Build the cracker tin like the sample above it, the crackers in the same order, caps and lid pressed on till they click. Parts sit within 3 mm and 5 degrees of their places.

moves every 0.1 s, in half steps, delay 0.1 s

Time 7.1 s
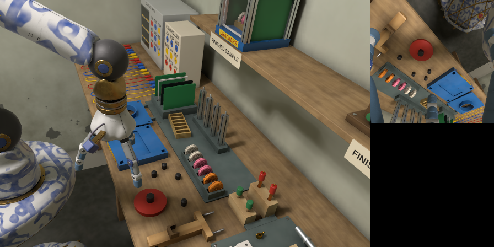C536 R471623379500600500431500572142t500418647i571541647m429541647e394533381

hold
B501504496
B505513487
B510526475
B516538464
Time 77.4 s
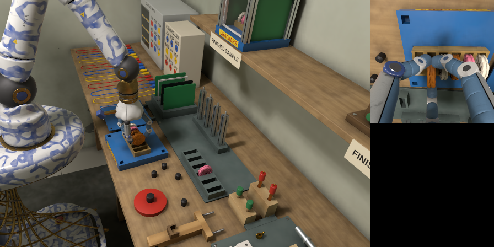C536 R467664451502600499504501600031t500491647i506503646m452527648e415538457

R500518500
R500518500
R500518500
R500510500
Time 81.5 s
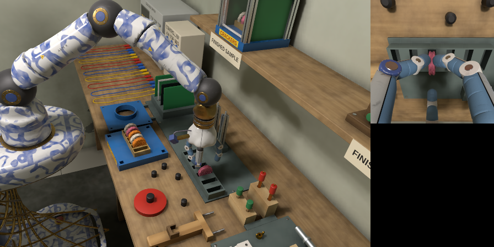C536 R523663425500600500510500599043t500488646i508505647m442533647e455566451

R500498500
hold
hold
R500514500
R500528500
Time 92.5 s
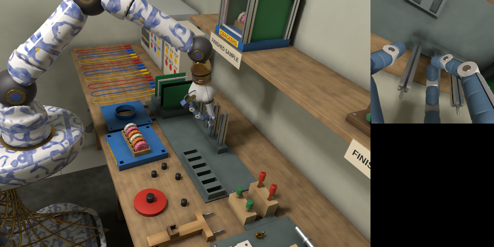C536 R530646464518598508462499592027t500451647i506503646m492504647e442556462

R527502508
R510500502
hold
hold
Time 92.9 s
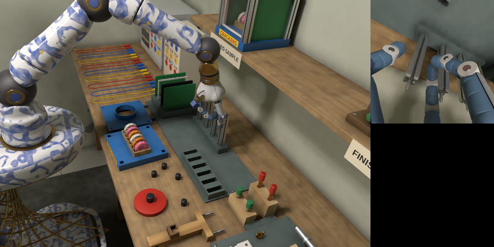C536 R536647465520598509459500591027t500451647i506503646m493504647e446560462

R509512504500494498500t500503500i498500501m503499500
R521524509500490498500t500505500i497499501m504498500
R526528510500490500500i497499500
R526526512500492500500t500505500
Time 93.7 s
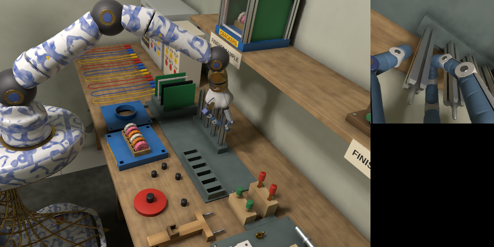C536 R544654469519598511452500588020t500461647i506502648m493503648e454568462

Rt500506500
Rt500506500
Rt500506500
Rt500506500
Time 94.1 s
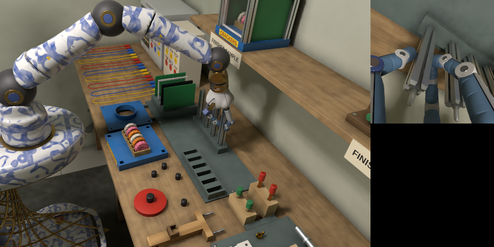C536 R544654468519597511452500588015t500468647i506502648m493503648e454569461

Rt500508497i488494493m513494492
Rt500515494i478488485m522488484
Rt500521490i471484476m529484476
Ri472485477
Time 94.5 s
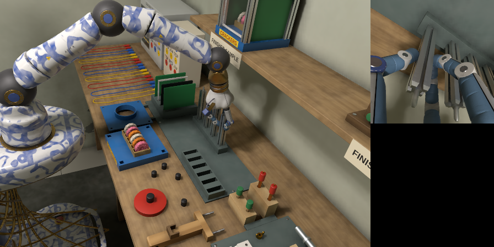C536 R544654468519597511452500588011t500471646i505502647m495502647e454569461

Rt500521491i472485477
Rm528485477
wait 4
R500496500
hold
hold
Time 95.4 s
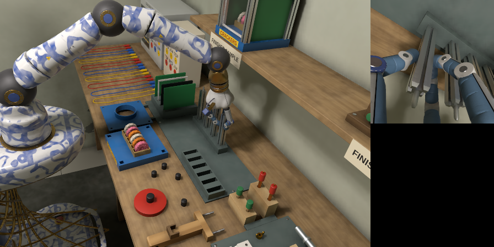C536 R544654469519597511452500588010t500472646i505502647m495502647e454569461

hold
R500480498
R498460500
R494446499500502500500
R485440501500506500500e478476507
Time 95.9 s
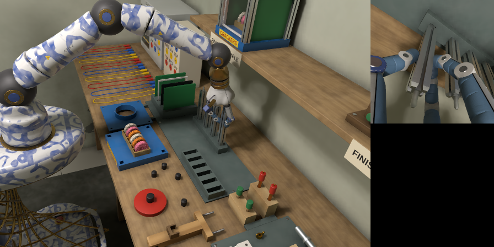C536 R544650468519597511452500588010t500472646i505501647m495502647e453567461

R463448500500518502500e462462516
R438458503499530504500
R418474502499538506500
R403488503499544506500
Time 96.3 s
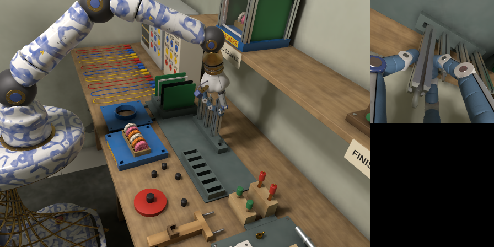C536 R536639468520598508464499593010t500472646i505501647m495502647e445559463

R399492502499548506500
R397492502499550506500
R395494503499550506500
R395496503497548505500e419464505
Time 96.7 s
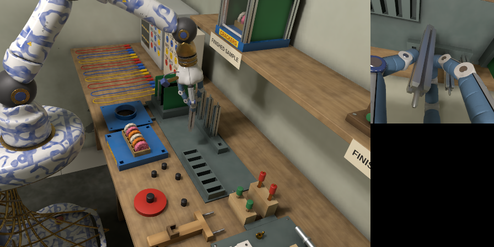C536 R514637469518598502499498600010t500472646i505501647m495502647e427546466

R397494502497548503500
R397494504498550502500
R397494502498550502500
R399494502496550501500
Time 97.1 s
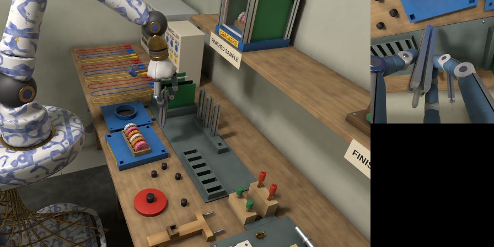C536 R491636469516599495536499593010t500472646i505501647m495502647e409538464

R397494504496548501500
R397496504496548499500
R397502502496550499500
R402510501497548497500
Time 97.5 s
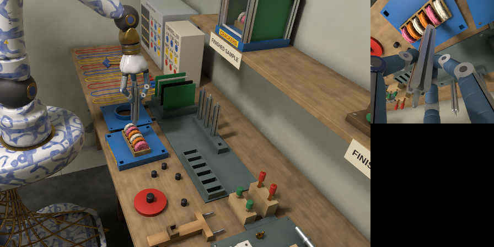C536 R468635470513598487567500574010t500472646i505501647m495502647e396533447

R414530501495542497500
R434548502497532497500
R460554503498520500500
R482546498
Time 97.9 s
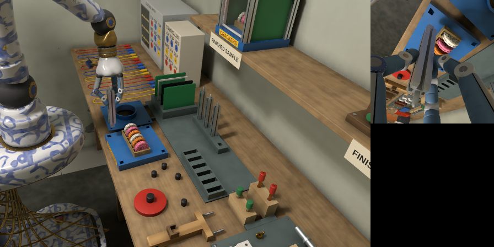C536 R450641470512597481587500550010t500472646i505501647m495502647e394532437

R494526499500502500500
R498506500
hold
hold
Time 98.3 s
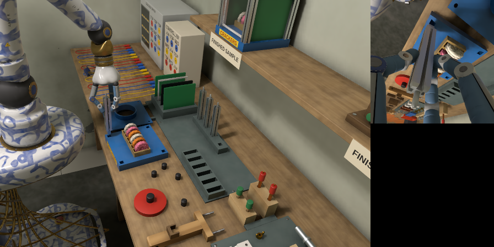C536 R447648470511597480588500547010t500472646i505501647m495502647e395532443

hold
hold
R500500500
R500500502
hold
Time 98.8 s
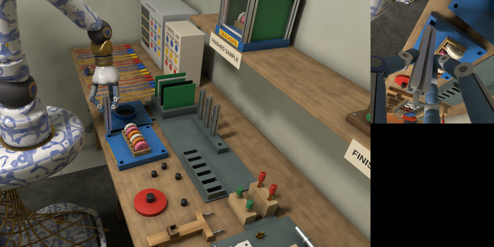C536 R447648470511597480588500547010t500472646i505501647m495502647e395532443

hold
hold
R500506500502502500500
R498510498506504499500
R498510498
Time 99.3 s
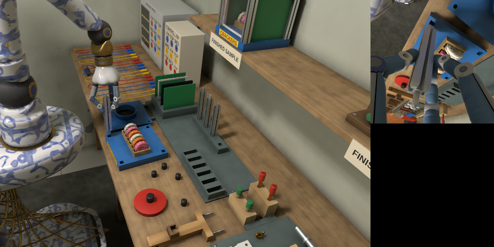C536 R447648470511598481589499546010t500472646i505501647m495502647e395533444

R500510498502502498500
R500510502
R500510500
R500512500
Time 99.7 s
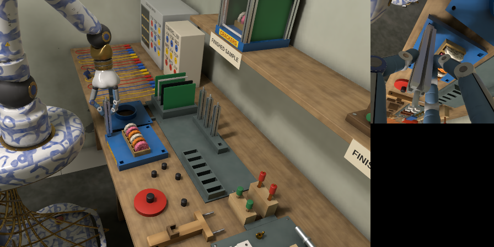C536 R447651470511598483590497545010t500472646i505501647m495502647e395533445

R500514500
R500516500
R500516500
R500510500
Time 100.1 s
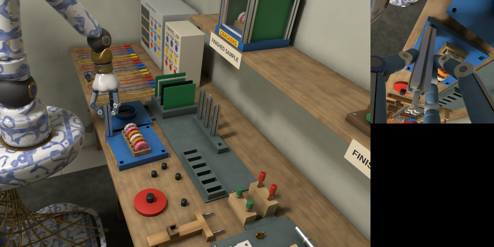C536 R447654470511598483589497545010t500472646i505501647m495502647e395533449

hold
hold
hold
Rt500485501i501502499m499501499
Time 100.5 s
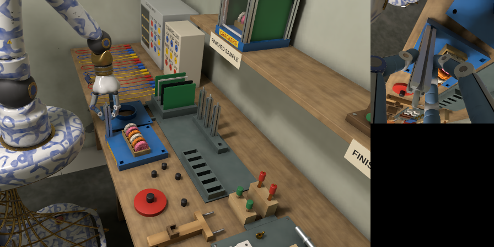C536 R447656470511598483589497545010t500472646i505501647m495502647e395533451

Rt500484501
Rt500483501
Rt500484500i499501499m501501499
Rt500493500
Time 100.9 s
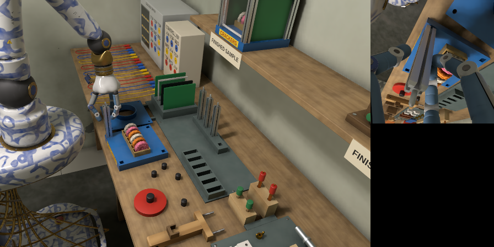C536 R447656470511598483589497545023t500457647i507503646m493503647e395533451

Rt500499500i498500499
hold
hold
hold
R502482500
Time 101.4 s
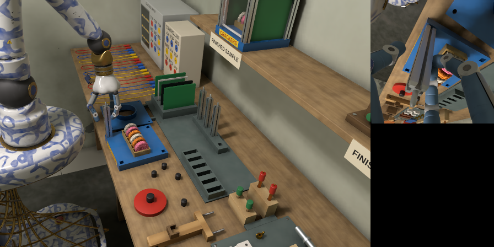C536 R447656470511598483589497545027t500451647i507503646m493503646e395533451

R503462503
R502444500
R504430501
R510426500500496500500e500502424
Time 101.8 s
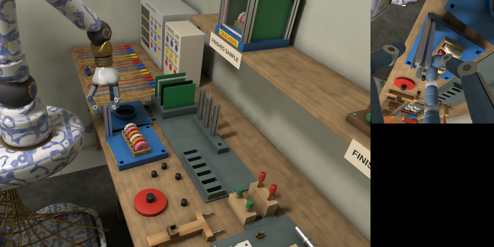C536 R448646471511598483589497545026t500451647i507503646m493503646e395532441

R522430503500488502500e504504446
R546456506499474504500
R568482507501462504500
R586502509501454504500
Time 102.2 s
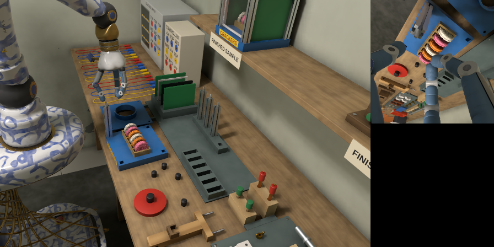C536 R455634471512598486582498557026t500451647i507503646m493503646e395533431

R596510509502448502500
R602514510502446500500
R605516509502446498500
R605518507502444498500
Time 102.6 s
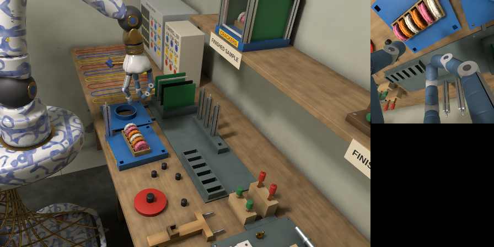C536 R476636474514599492554499584026t500451647i507503646m493503646e397534457

R603518509500444498500
R601518508501444496500
R600518510503446497500
R603518509501446494500
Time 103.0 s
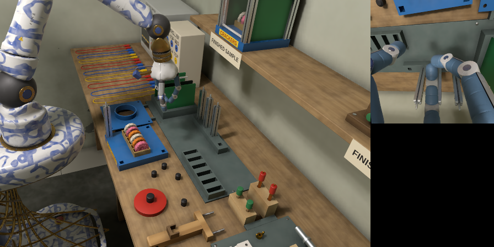C536 R499640476516599499515499599026t500451647i507503646m493503646e413542470

R603518508501446494500e579542505
R596516509501446494500e576544500
R590516508502450492500
R570520505502462492500
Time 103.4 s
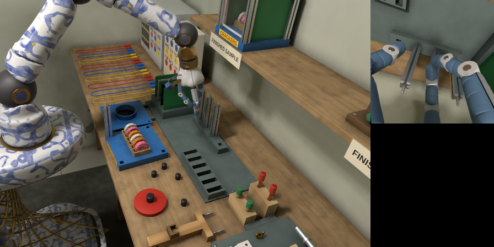C536 R521643478518598506474499597026t500451647i507503646m493503646e431551471

R548520505501474494500
R526512504501486496500
hold
hold
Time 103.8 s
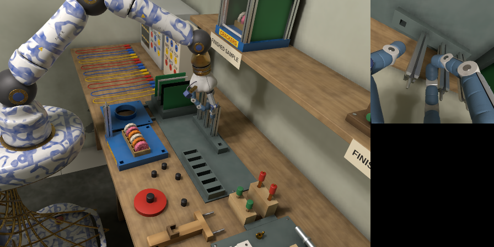C536 R530646479520598509458500591026t500451647i507503646m493503646e441558469

hold
R509512504500496500500t500503499i498500500m502500500
R519524508500492500500t500505499i497499500m504499500
R526530510500492500500t500505500
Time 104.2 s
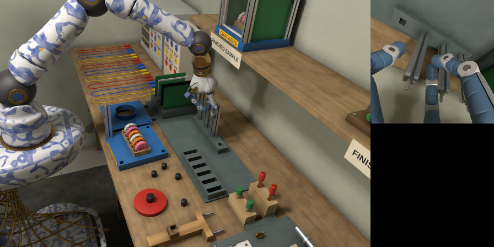C536 R531648479520598510457500590025t500453647i507503646m493503647e442558469

R526528510500492500500t500505501
R525522510t500504500m503499499
R521514507t500505500
R512506503500500498500t500505500
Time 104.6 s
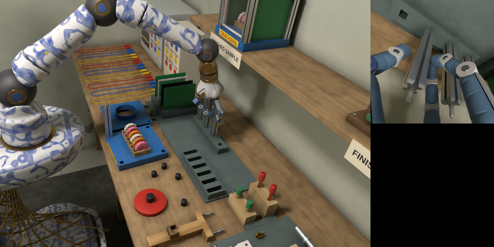C536 R537654481519598510453500588021t500459647i507502647m494503648e448565469

Rt500505500
Rt500505500
Rt500505500
Rt500505500
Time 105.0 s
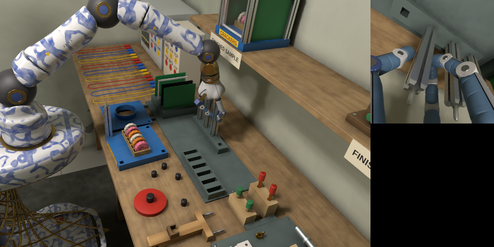C536 R538654482520597511453500588017t500465647i507502647m494503648e449566469

Rt500505500
R500500500t500503500
Rt500508497i488495493m512494493
Rt500516494i479489485m521488485
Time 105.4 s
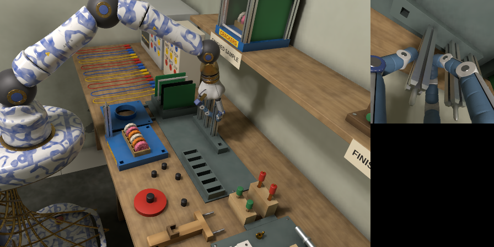C536 R538654482520597511453500588014t500469647i507503647m494503648e449566469

Rt500522490i472485477m528485476
Rt500520491i473486478m527485477
Rt500521491i472486478
Rt500520492
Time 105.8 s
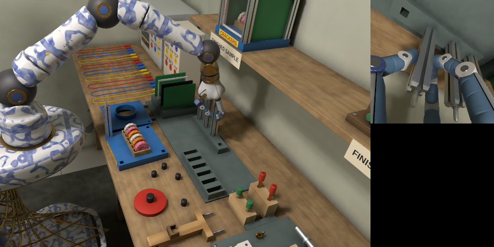C536 R538654482520597511453500588010t500471646i506501646m496501646e449566469

hold
R500496500i473486478
R500478500m527486478
R498460500
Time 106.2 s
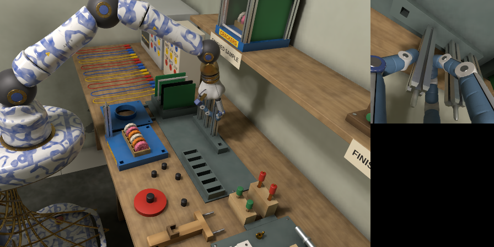C536 R538654482520597511453500588010t500471646i505501646m495501646e449566469

R495446497500502500500
R487438493500508502500
R467446480499520504500
R446460465499534504500e450454505
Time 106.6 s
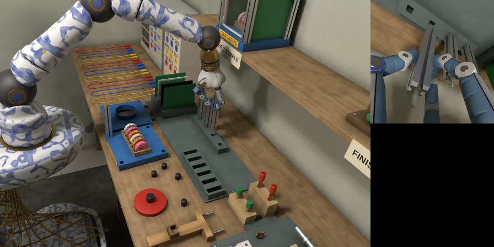C536 R536642480520598510457500590010t500471646i505501646m496501646e446562468

R428476457501546506500e439452507
R417488451501552506500
R413492448499554506500
R411492447497554505500
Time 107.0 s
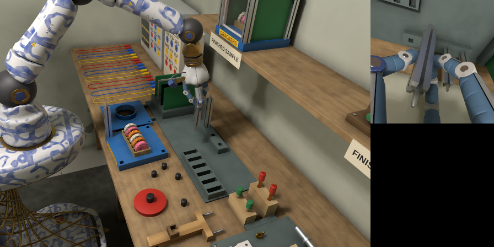C536 R519637470519598504491498600010t500471646i506501646m496501646e433551469

R411494447497556505500
R413494448497556503500e437466490
R414494446497554503500e436470486
R413494448498554502500e436472475
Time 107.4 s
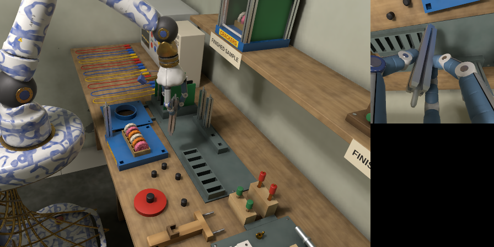C536 R500636459516599495532499595010t500471646i506501646m496501646e418542466

R413492448496556501500
R411492447494556499500
R411498447494554499500
R413510448496554499500
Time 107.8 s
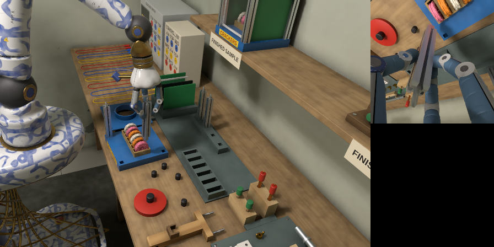C536 R481635447514598487567500574010t500471646i506501646m496501646e402535456

R426534455497548497500e476492386
R441552462495538497500
R463552482496522499500
R483546492498510500500
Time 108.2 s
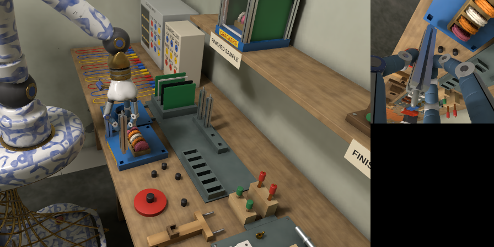C536 R466643438511598481587500549010t500471646i506501646m496501646e396533436

R495528497
hold
hold
hold
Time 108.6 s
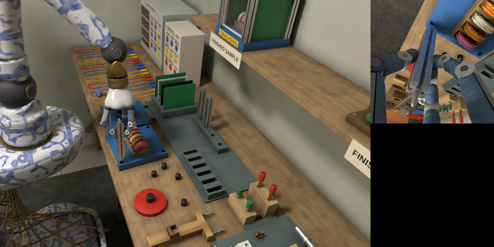C536 R465648437510597480589500546010t500471646i506501646m496501646e398533445

R500506500502500500500
R500512498504502499500
R500512498
R500510500
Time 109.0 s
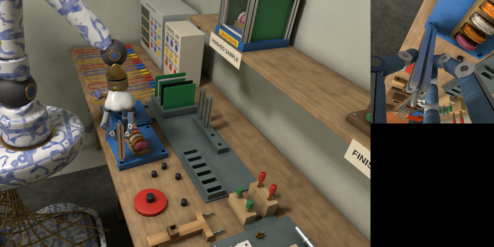C536 R465650437511598482589499545010t500471646i506501646m496501646e398533447

R500512500
R500514500
R500518500
R500518500
